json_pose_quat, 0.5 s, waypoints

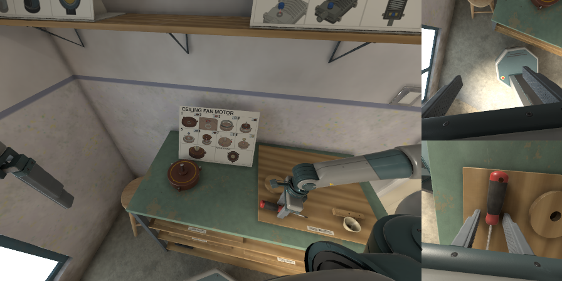R 315 -403 886, 0 1 -100, 83 -55 0, 48. L 356 283 1277, 0 0 -100, 0 -100 0, 128. Base. Camera 132 -24 1592, 68 -21 -70, -29 -96 0
{"right": {"position": [0.315, -0.403, 0.886], "rotation": [0.003, -0.881, -0.473, -0.002], "gripper": 0.048}, "left": {"position": [0.356, 0.283, 1.277], "rotation": [0.001, -1.000, 0.000, 0.000], "gripper": 0.128}, "base": [0.000, 0.000, 0.000]}

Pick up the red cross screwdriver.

{"right": {"position": [0.316, -0.403, 0.885], "rotation": [0.003, -0.883, -0.470, -0.002], "gripper": 0.016}, "left": {"rotation": [0.000, -1.000, 0.000, 0.000], "gripper": 0.060}, "base": [0.000, 0.000, 0.001]}
